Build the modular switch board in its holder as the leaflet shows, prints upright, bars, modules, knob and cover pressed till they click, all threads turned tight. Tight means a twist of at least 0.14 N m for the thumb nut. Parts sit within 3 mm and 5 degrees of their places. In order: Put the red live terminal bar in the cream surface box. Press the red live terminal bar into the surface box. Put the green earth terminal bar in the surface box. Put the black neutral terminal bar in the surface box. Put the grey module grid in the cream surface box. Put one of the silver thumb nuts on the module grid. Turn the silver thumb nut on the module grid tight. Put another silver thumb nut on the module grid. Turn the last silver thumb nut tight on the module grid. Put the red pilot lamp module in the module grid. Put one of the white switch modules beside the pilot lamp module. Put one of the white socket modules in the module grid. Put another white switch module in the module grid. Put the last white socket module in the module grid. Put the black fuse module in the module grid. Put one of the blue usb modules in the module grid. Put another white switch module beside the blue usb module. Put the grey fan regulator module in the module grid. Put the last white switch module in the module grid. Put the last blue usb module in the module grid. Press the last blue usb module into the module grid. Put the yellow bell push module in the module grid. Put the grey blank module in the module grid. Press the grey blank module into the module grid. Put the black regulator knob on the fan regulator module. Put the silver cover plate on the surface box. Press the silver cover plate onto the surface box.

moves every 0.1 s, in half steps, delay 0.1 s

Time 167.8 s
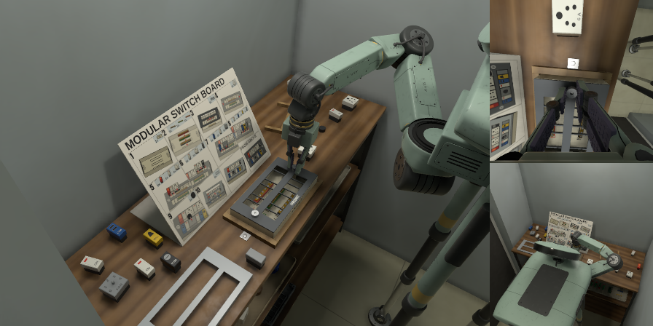C543 R539674436500600500586500449016e616609484

hold
R500500500500496500514
R500500500500488500500
R500500500500454500500
R500500500500416500500e487548522
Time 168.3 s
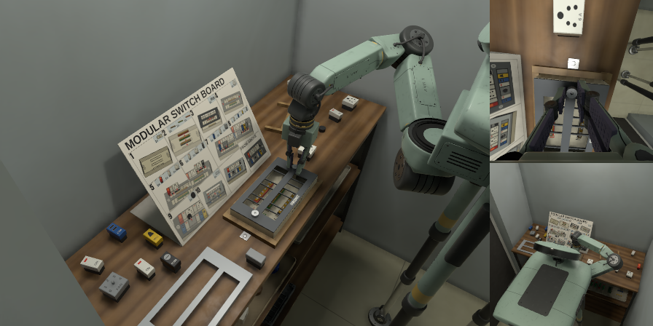C543 R539674436500600500593500462028e615610485

R500500500500398500500
R499500498500396500500
R500500497500398500500
R500500500500398500500e483552514
R500500500500396500500
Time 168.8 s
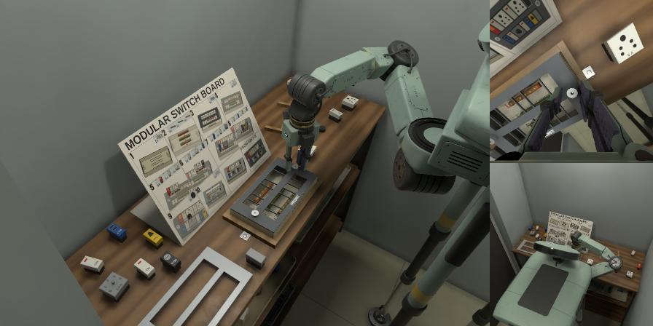C543 R539674436500600500589500546031e612622489

R500500500500404500470e491516502
R502500499500438500500e503490497
R500500500500480500500
R500502500500534500500
R500502500500572500500
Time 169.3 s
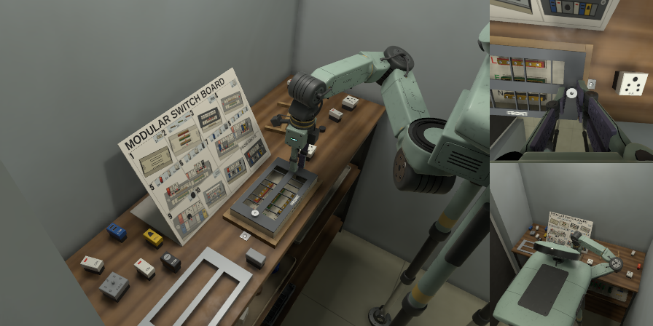C543 R539674436500600500553500585017e611626490

R500500500500564500500
R500500500500538500500
R500500500500518500500
hold
hold
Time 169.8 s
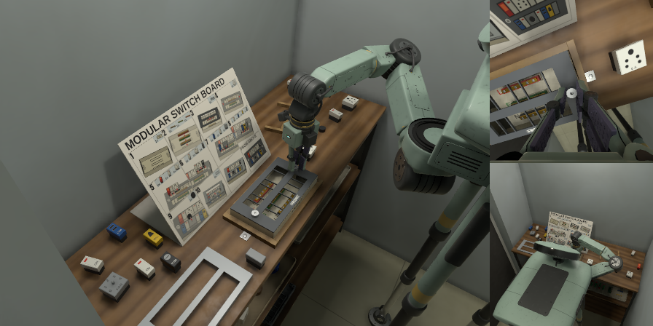C543 R540674436500600500582500557016e613620488

R500500500500532500500
R500500500500562500500
R500500500500556500500
R500500500500532500500
R500500500500514500500
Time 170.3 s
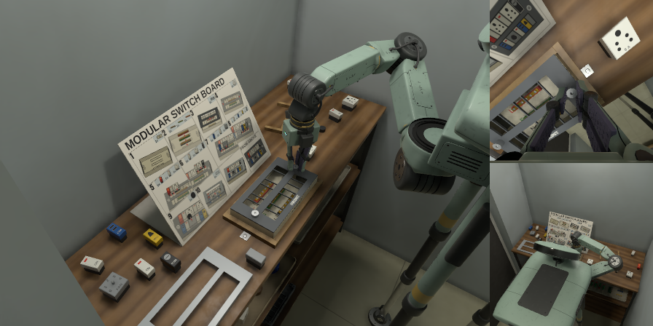C543 R539674436500600500597500524016e615614486

hold
hold
R500500500500532500500e495518507
R500500500500562500500e497514505
R500500500500556500500
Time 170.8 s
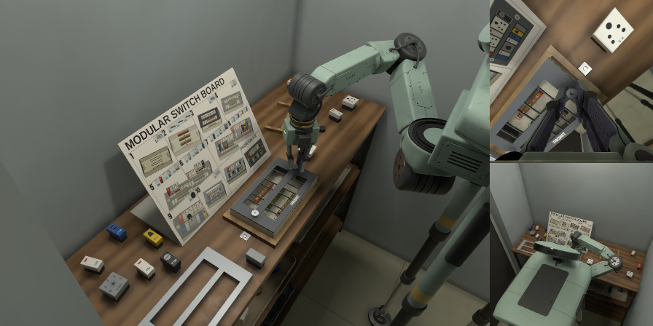C543 R539674436500600500600500500016e614616487

R500500500500534500500
hold
R500500500499504498500
hold
R500500500500500500500
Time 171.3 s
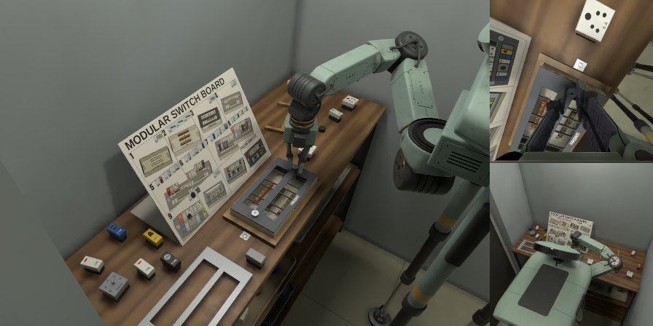C543 R539674436501600500599499484016e614614486

R500500500501504502500
R500500500500532500500
R500500500500558500500
R500500500500552500500e508478491
R500500500500532500500
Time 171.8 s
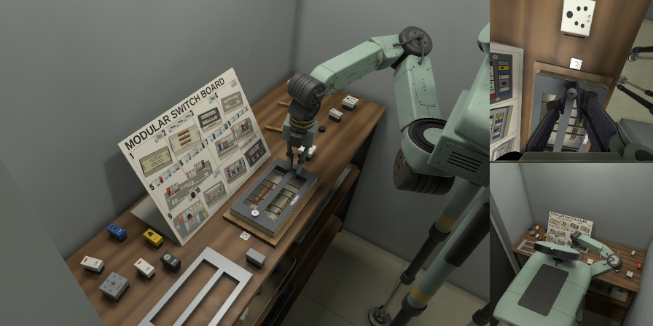C543 R539674436500600500589500455016e616609484

R500500500500516500500
hold
hold
R500498500500484500500
R500496500500468500500
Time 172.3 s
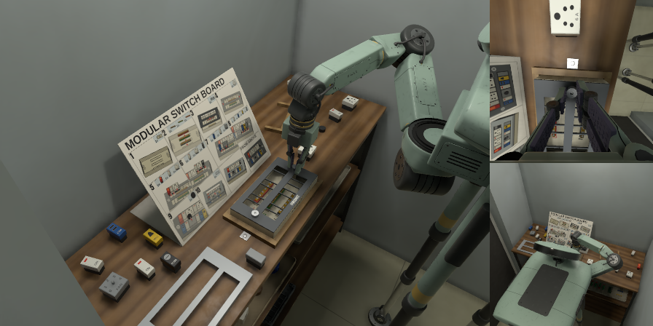C543 R540674436500600500588500452016e616609484

R500496500498462501500
R500496500500464500500
R500496500500464500500
R499496498500460500500
R500498500500446500500
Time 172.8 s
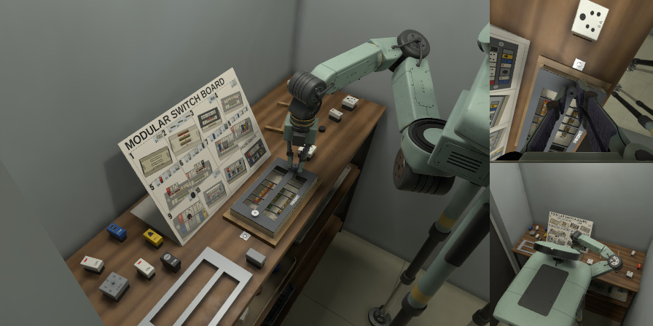C543 R539673436500600500598500482016e615612485

R500500500500440500500e488536513
R500502500500474500500
R500502500500516500500
R500502500500534500500
R500502500500538500500
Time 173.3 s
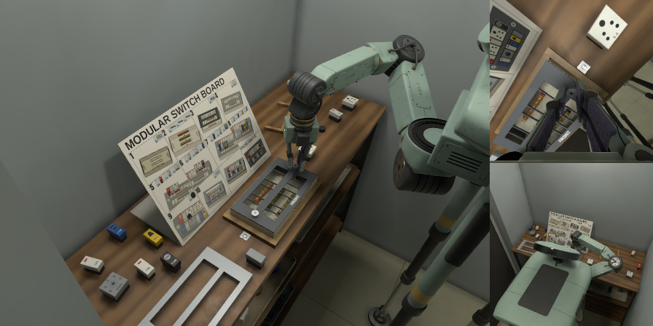C543 R539673436500600500600500498016e614616487

R500504500500538500500
R500502500500536500500
R500502500500536500500
R500502500500536500500e503486495
R500502500500536500500
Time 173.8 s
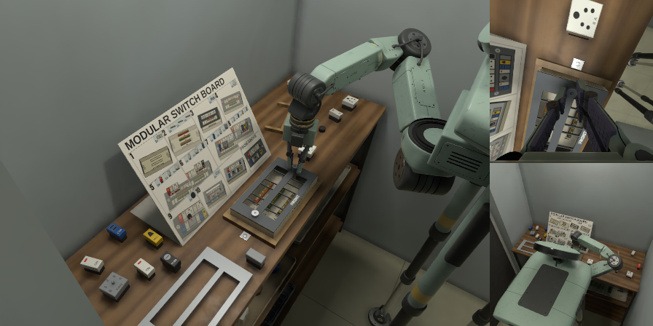C543 R539674436500600500593500463016e616611485

R500502500500534500500
R500500500500522500500
hold
hold
R500494500
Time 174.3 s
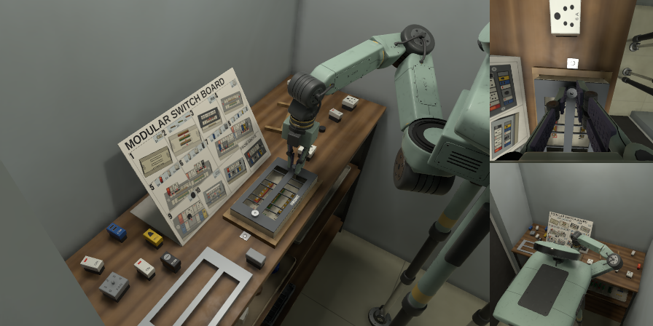C543 R539674436500600500586500448016e616608484

R500490500
R500484500
R500480500
R504476505500498500500
R509474511500492503500
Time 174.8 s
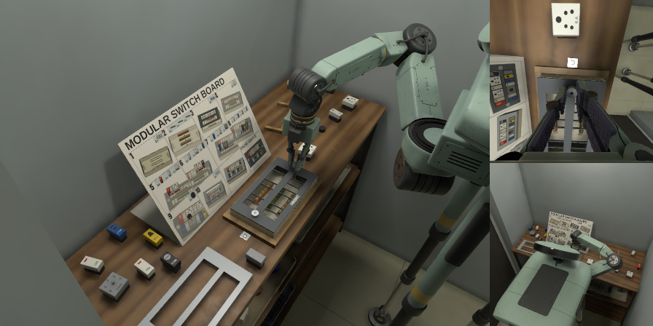C543 R540670436500600500586500449016e617607483

R513482518502472514500
R517492525505450527500e575570517
R522500531505438533500
R526500536504432536500
R528500539506430537500
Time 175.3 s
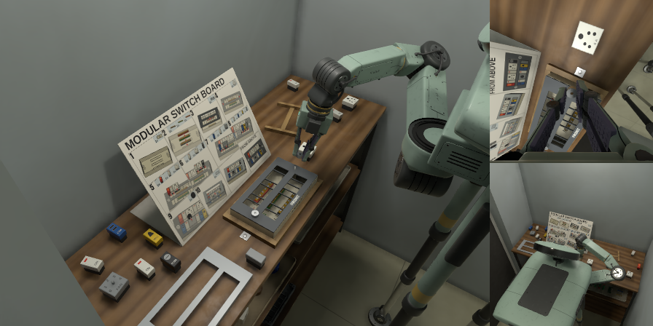C543 R544667443479598499597520485016e632620485

R528500539507432536500
R527500537506432534500
R527498537506432534500
R527500537507432536500
R527500537511434538500e515626456
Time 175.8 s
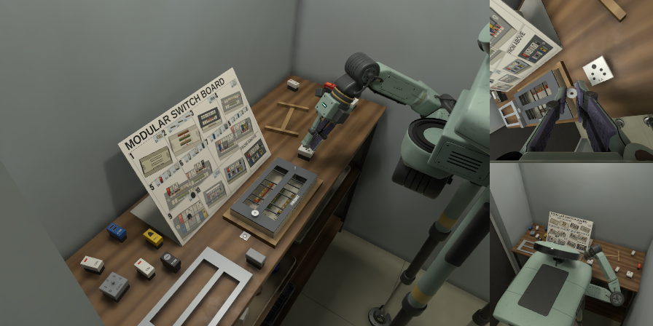C543 R552667453452586481573551545016e656659478

R528500539522444541500
R528498539533454548500
R528498539538458554500
R527498540538458554500
R527498540537458552500
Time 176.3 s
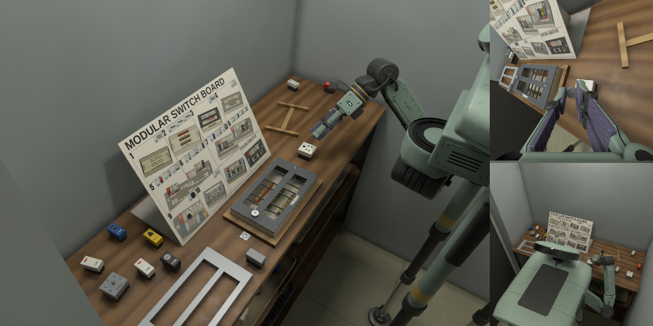C543 R560666464430566473518554582016e659691462

R528498539538456554500
R527500535538456554500
R523504530537458552500
R519508526535462549500
R517516523532468544500
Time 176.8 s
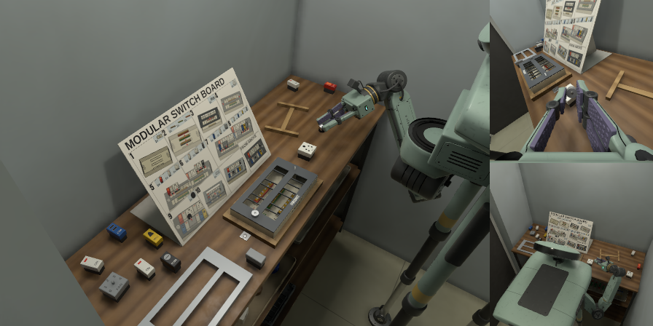C543 R567666473416537460464517592016e650711449

R514540520518480524500e493520477
R512558516507492508500e518510469
R508556509e524506469
R503544503e520504475
R501526502e512500487
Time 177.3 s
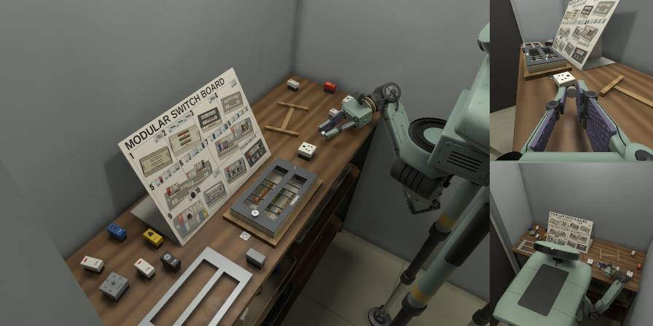C543 R570678477416529453451500587016e648717442

Re506498498
R500502500
hold
hold
R500504500e505498496
R500510500e510498494
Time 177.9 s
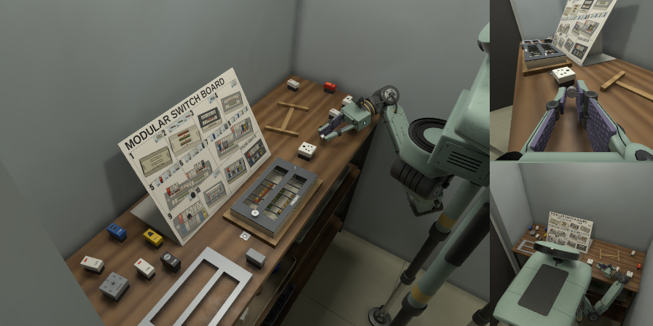C543 R570680477417529453451500587016e650717440

R500514500e513498491
R500514500500500500513e512498492
Re506498495
hold
hold
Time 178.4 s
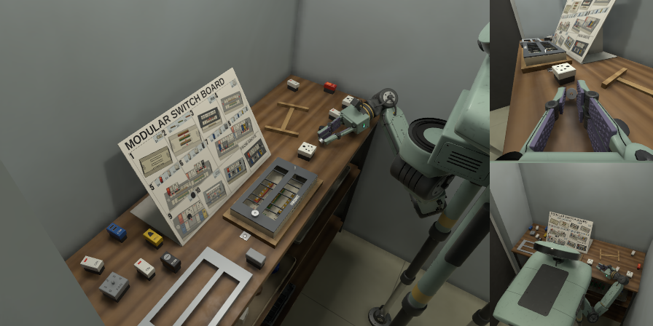C543 R570683477416529453451500587022e652717438

hold
hold
hold
hold
R500484500
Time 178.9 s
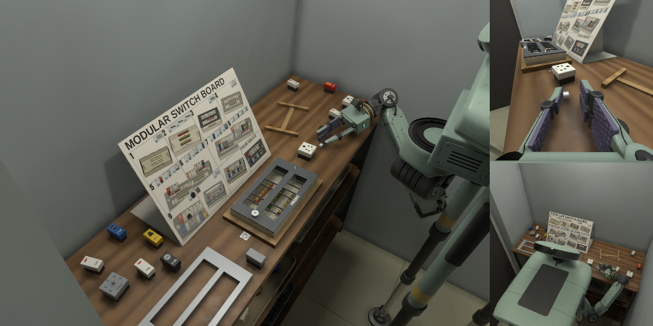C543 R570683477417529453451500587029e652717438

R500470497502502499500
R500466494505504490500
R501472492510508481500
R498474489513510475500
R500476487512510474500
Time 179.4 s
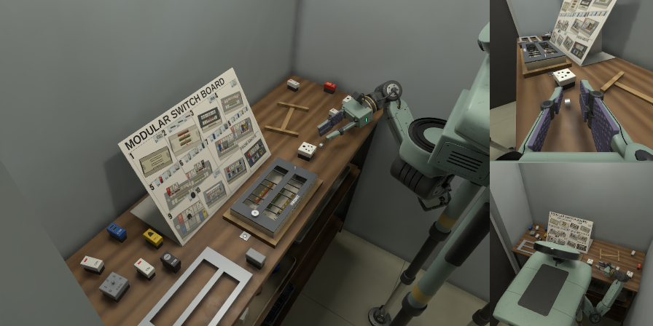C543 R570677476418537457454500589029e656711443

R499482490509506479500
R500488494506504489500
R500494497503502495500
hold
hold
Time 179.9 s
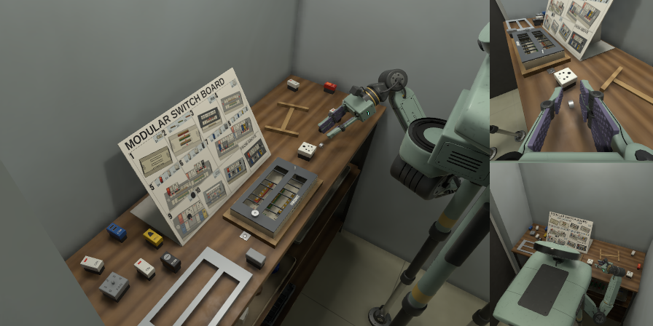C543 R570673474423554466459500591029e662702448

hold
R500500500500506497500
R499498498501510492500
R499498498501516486500
R499498498501522483500
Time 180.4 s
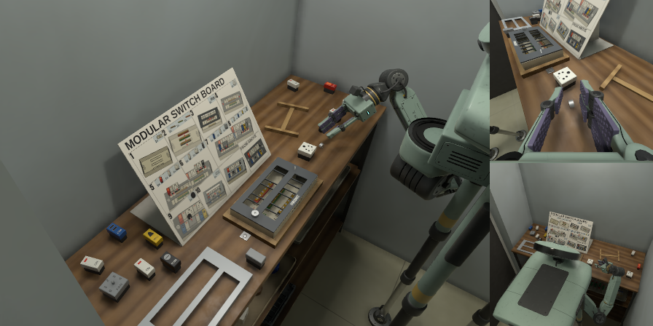C543 R570672474423556468463501593029e663701448

R499496498501526480500
R497496497502526477500
R496498498502528477500
R496498498502528477500
R497498497502528477500
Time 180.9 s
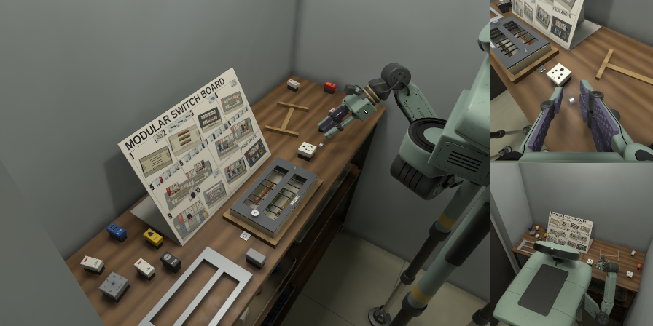C543 R569672473430570487486505599029e669692451

R499500498502528477500
R497500500502528477500
R497500500502528477500
R499500498502528477500
R499502498502526477500
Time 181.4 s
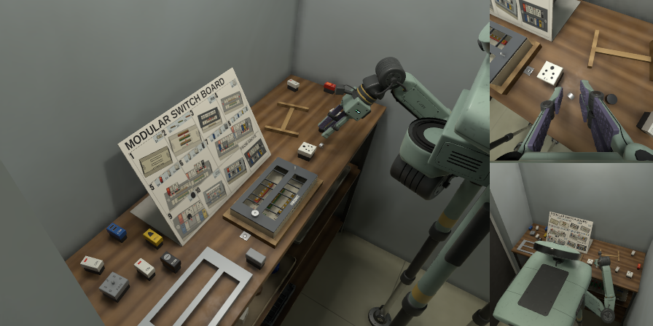C543 R568672473446584505513503599029e673675459

R497502500497528479500
R497502500492528481500
R497504500490528482500
R497506500488530484500
R496506501488530484500
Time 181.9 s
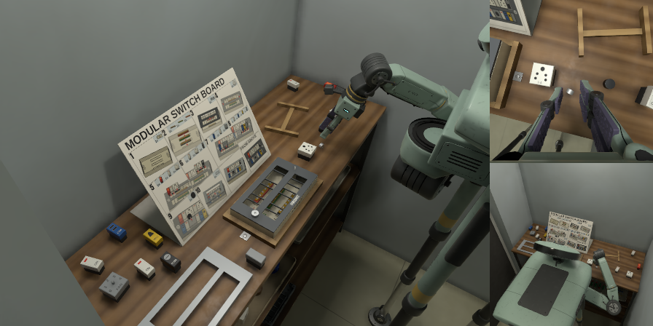C543 R568672473466593512539502592029e669657469

R496506501488530484500e476444524
R496508501488530484500e485432516
R496510501488530484500e481424511
R496510501488530484500e475440514
R496510501488530486500e472458513
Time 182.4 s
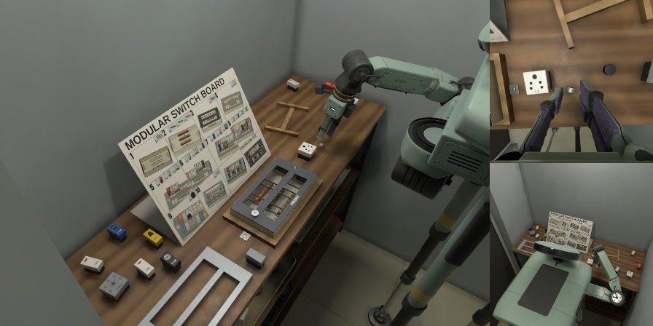C543 R566675473484598509564503577029e663639474

R497510503488528486500e468470515
R495508504490526485500
R497508503492520488500
R498506501495512494500
R500502500497506497500
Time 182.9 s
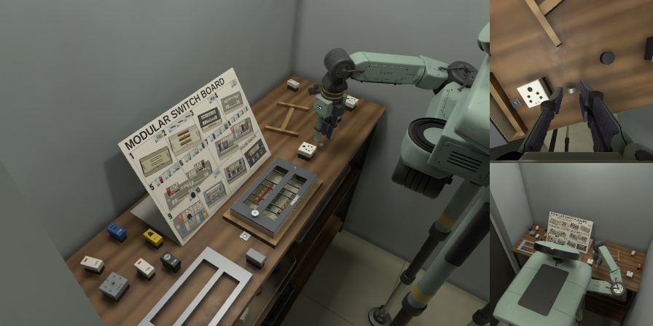C543 R565677474499600501581500558029e655631478

hold
hold
hold
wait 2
R499506498500494500500
R499514498500490500500
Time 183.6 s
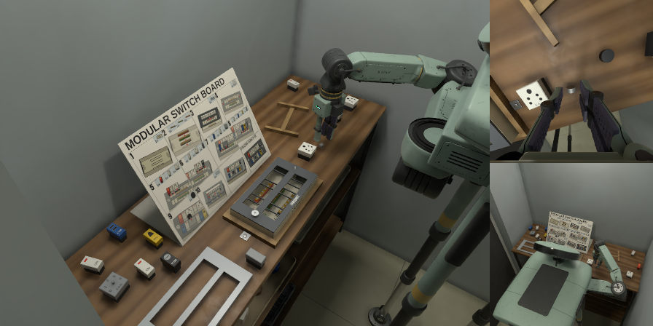C543 R565677474500600500583500556029e654631479

R500520500500488500500
R498526501500488500500
R498530501
R500528500
R502516499
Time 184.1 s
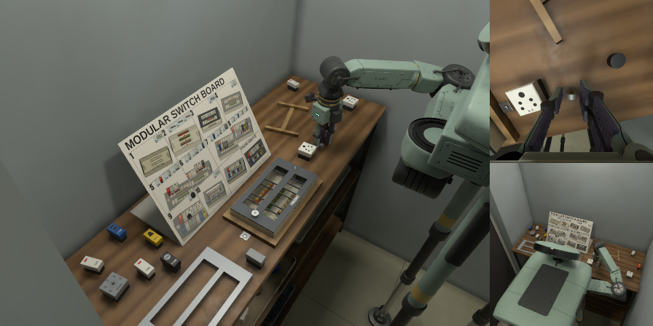C543 R565685474500600500577500563029e654635479

hold
R500500500
R498500501500500500479
hold
R500500500
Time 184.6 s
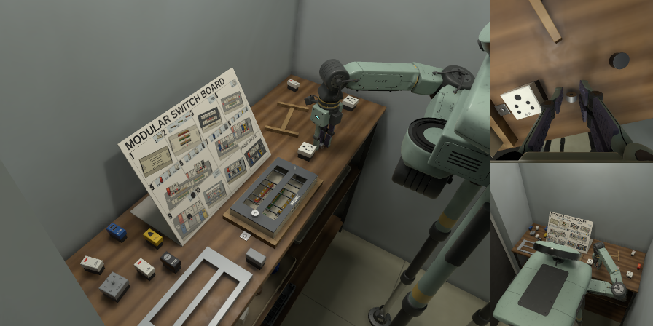C543 R565685474500600500577500563026e654635479

hold
hold
hold
hold
hold
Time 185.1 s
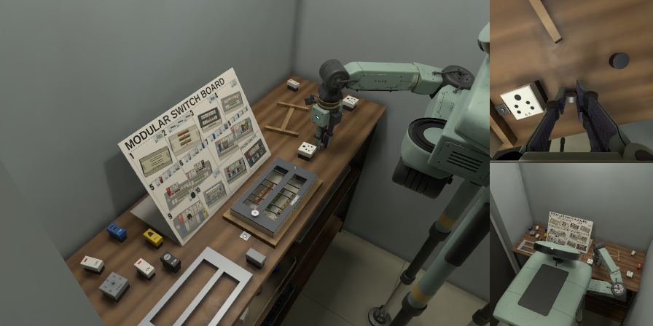C543 R565685474500600500577500563017e654635479

R500482500
R501468502501498502500
R501474502504488507500
R501488502505478512500
R500494503507470515500
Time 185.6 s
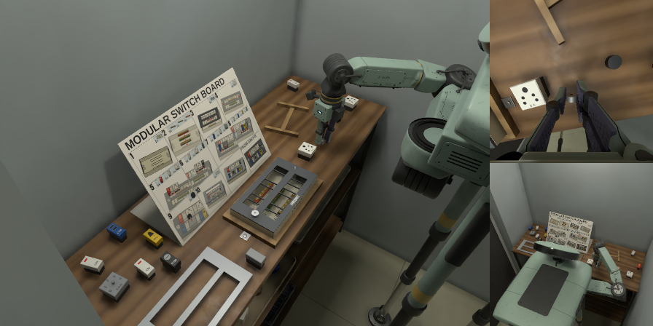C543 R565681474497600502573501568017e656634478

R498496501507468515500
R498496501507468518500
R500494503507470518500
R501494502509468516500
R500494500507468515500
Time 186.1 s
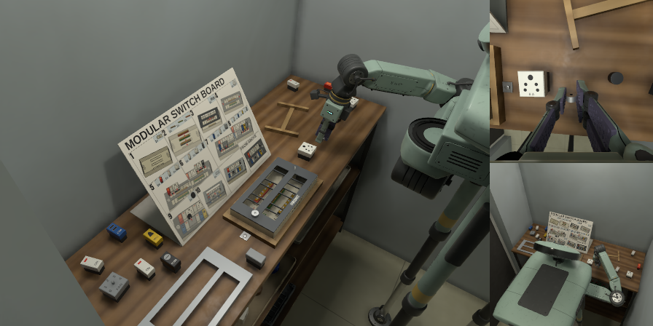C543 R565679475479598506547505588017e665644473

R498496501506470516500
R500496503507470518500
R501496502509470516500
R501498502509468516500
R498498501507468515500
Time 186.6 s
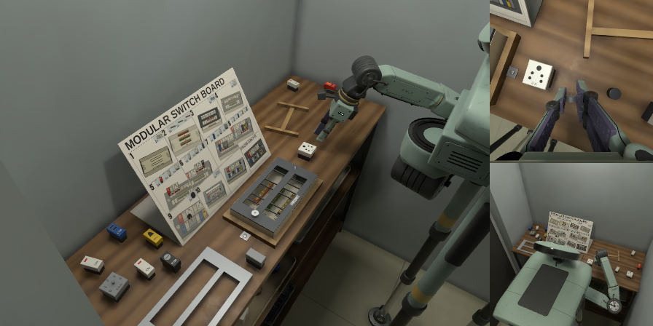C543 R565678475464593505522503597017e670654468

R498498501506468516500
R501498502503468516500
R501500502499470517500
R500502500496470517500
R500502500493468516500
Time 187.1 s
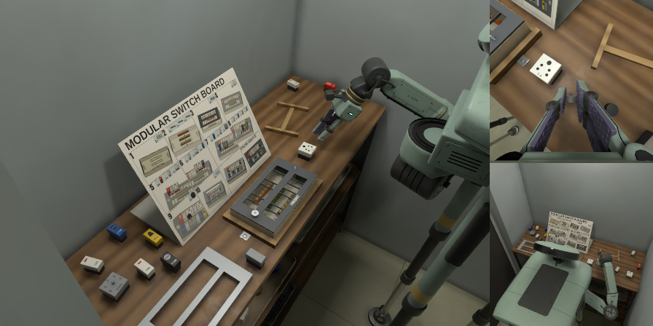C543 R565678475449586492489502599017e673670461

R501502502492468515500
R501504502492470515500
R500506503493470516500
R501506502493468516500
R500506500493468516500
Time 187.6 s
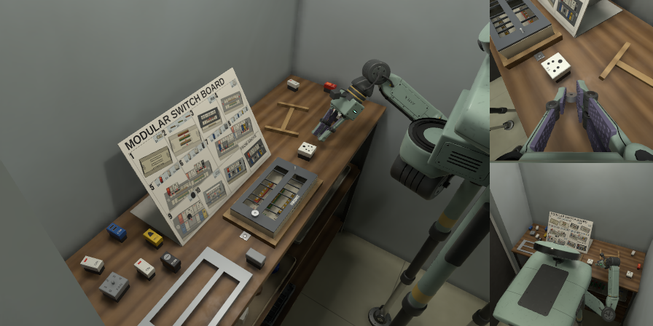C543 R566679476442576470460505591017e669681460

R500504500492468515500
R501504502492468515500
R501506502493468516500
R501506502493470516500
R501506502493472514500e484506512
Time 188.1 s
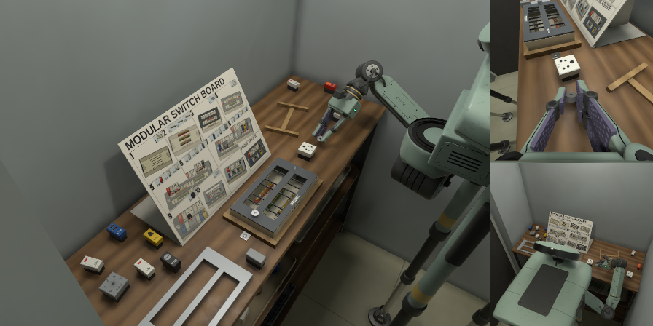C543 R566680476443564448434503575017e663688461

R501504502496476511500e492492512
R501504502497484508500e498488510
R503508500498492504500
R502514499
R500510500
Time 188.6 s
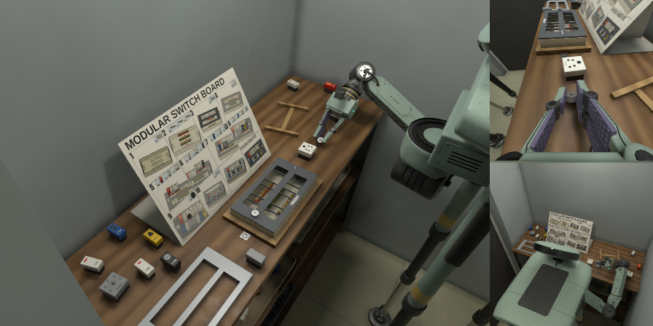C543 R566682476447559439425500566017e662687463

R500504500500500500500
hold
hold
R500500500500500500512
hold
hold
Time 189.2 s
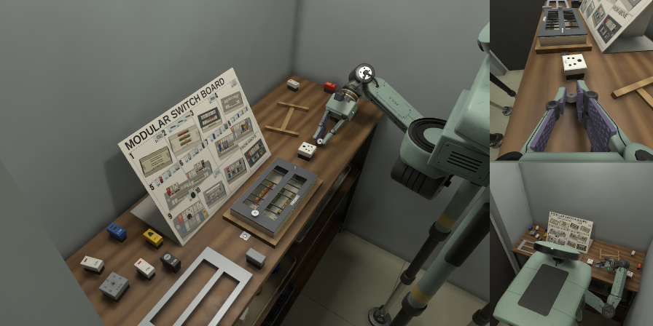C543 R566683476447559439425500566017e662687463

hold
hold
hold
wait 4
R500486500
R501474502503496497500
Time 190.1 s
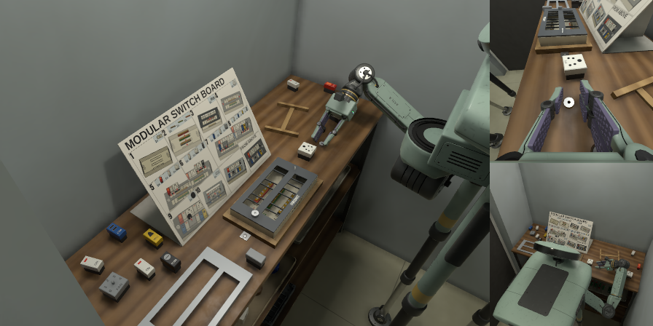C543 R566683476447559439425500566029e662687463

R501480502512490492500e507448526
R501490502519486489500e512426529
R501494502524484485500e505428530
R504496502525482483500e499426530
R503496500527480485500e498416528
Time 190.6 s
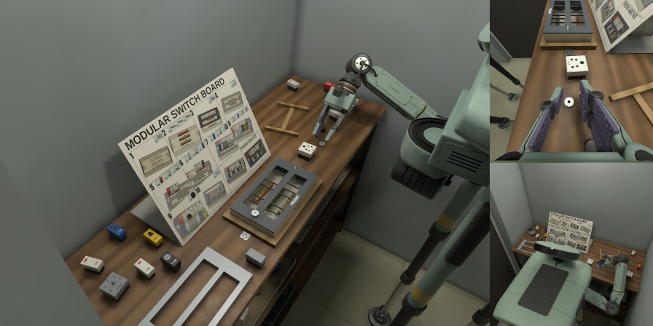C543 R567679476457570443419498558029e663674469

R503496500527480485500e501408523
R503498503527482482500e494410521
R503498503525482483500
R502498499528480487500e486444515
R502500499529480491500e492438507
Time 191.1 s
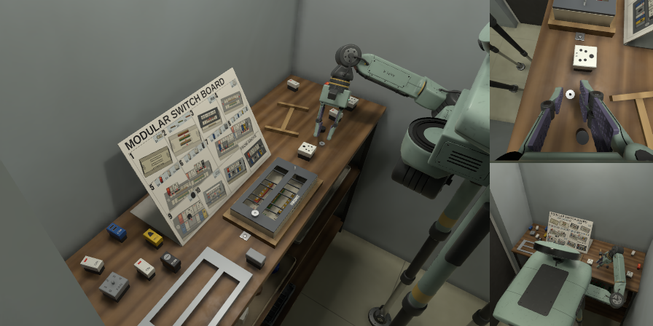C543 R567678477479588457409499542029e661652475

R499500498529480491500e493428504
R499502498528480492500
R499504496529480494500
R499504496529480494500
R499504496526480493500
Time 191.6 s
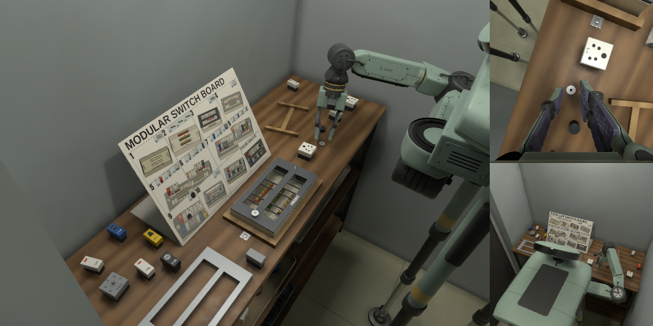C543 R567678476493598480403498524029e659638477

R497504497525482495500
R499502498519486497500
R500502497513490497500
R500500500506496498500
R500500500
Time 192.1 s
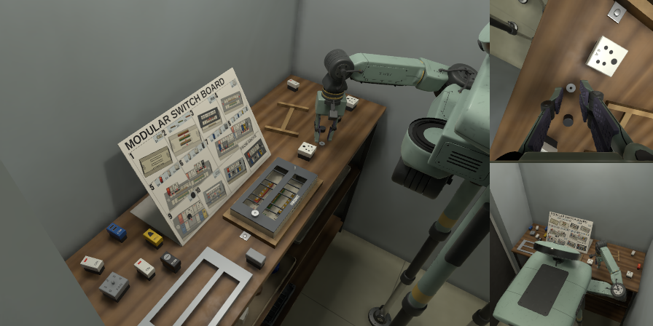C543 R567679475500600500400500508029e656632478

hold
hold
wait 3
R499512498
R499524498
R502528499
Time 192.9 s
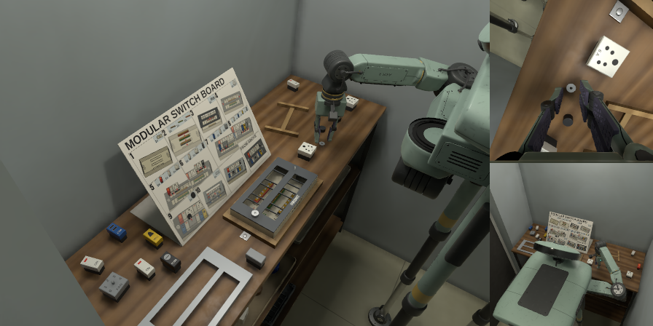C543 R567680475500600500400500508029e656633478

R502526499
R500516500
hold
hold
R500500500500500500480
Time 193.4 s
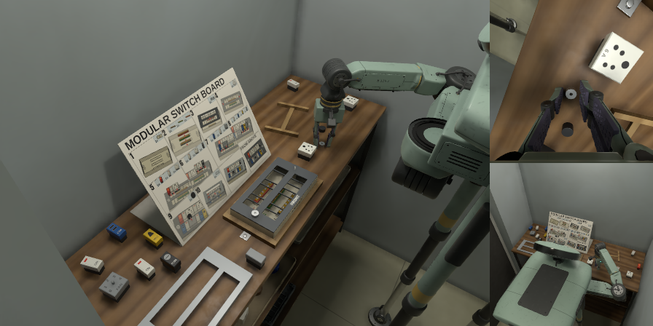C543 R567685475500600500400500508029e657635478

hold
hold
hold
hold
hold
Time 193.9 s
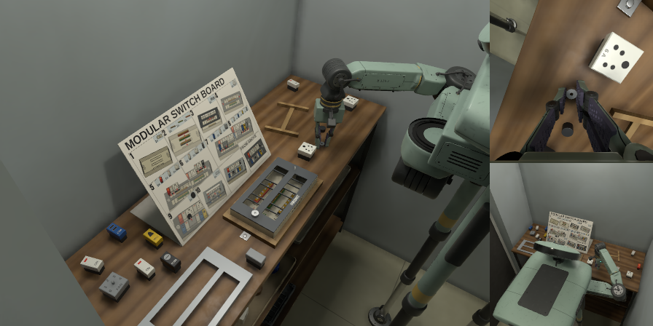C543 R567685475500600500400500508017e657636478

hold
hold
R500482500
R499460498
R495434491
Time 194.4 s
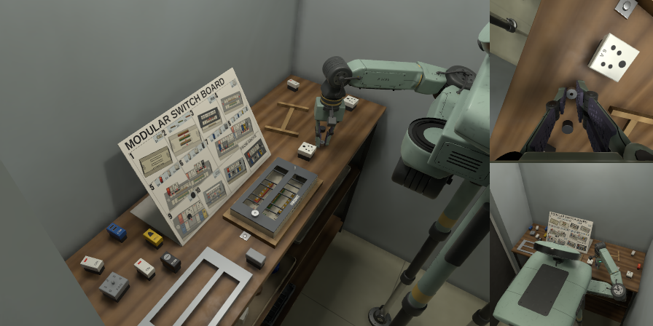C543 R567683475500600500400500508017e657635478

R488418484500496500500e485428492
R479434473500472500500e481426493
R474464464500448500500e470468508
R469484455500432500500e457502524
R463494448499424498500e446514533
